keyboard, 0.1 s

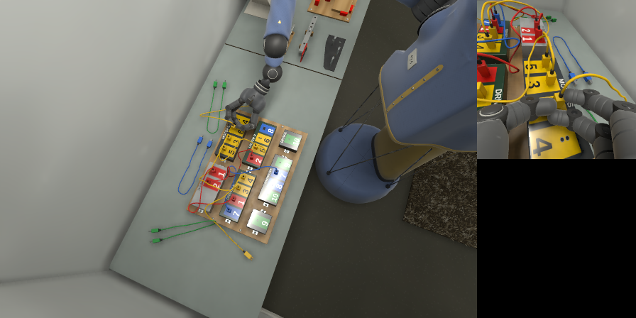R -69 1082 511, -57 59 -56, -76 -13 64, 0, tips 0 -11 159, 15 18 164, -15 -2 157. Base. Camera 2005, -5 95 32, 100 5 0

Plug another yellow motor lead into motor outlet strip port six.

> f1
